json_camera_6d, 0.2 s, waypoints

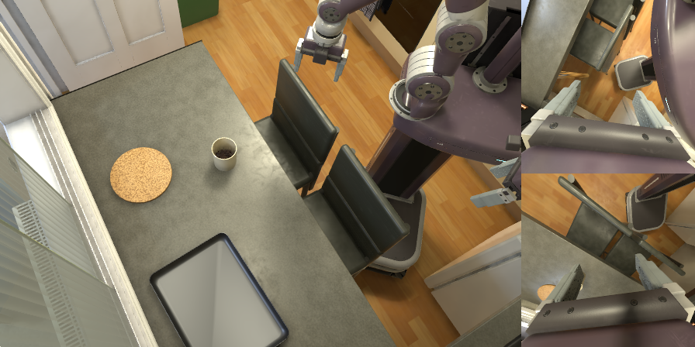R 146 -268 1104, -4 41 91, 96 26 -7, 94. L 511 28 958, -36 26 90, 65 -62 44, 94. Camera 1174, 4 -41 -91
{"right": {"position": [0.146, -0.268, 1.104], "rotation": [0.268, -0.873, 0.408, 0.963, 0.260, -0.074], "gripper": 0.094}, "left": {"position": [0.511, 0.028, 0.958], "rotation": [-0.671, -0.740, -0.048, 0.651, -0.619, 0.441], "gripper": 0.094}}

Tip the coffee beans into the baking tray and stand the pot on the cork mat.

{"right": {"position": [0.145, -0.259, 1.123], "rotation": [0.267, -0.873, 0.408, 0.963, 0.261, -0.073], "gripper": 0.094}, "left": {"position": [0.510, 0.037, 0.976], "rotation": [-0.670, -0.741, -0.048, 0.651, -0.617, 0.442], "gripper": 0.094}}
